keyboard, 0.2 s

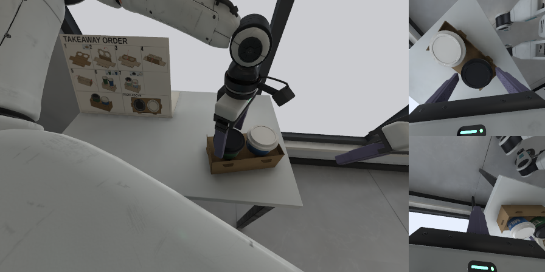R 379 360 202, -14 96 24, -99 -13 -5, 0. L 74 354 269, 0 100 0, -55 0 -83, 112. Base. Head 30 52. Camera 471, 0 79 62, 100 0 0

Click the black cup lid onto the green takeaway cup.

-
